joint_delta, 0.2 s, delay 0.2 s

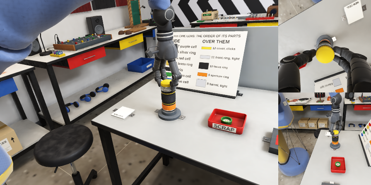R joints -35 121 28 116 -69 17 91, 627 -503 150, 0 0 -100, 71 70 0, 50, tips 0 -37 176, 15 36 178, -15 36 178. Torso joints 563. Camera -87 -674 468, 83 35 -43, 33 -93 -12

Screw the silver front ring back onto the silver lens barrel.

R484487529497477497904485t500518495i500485496m500487497
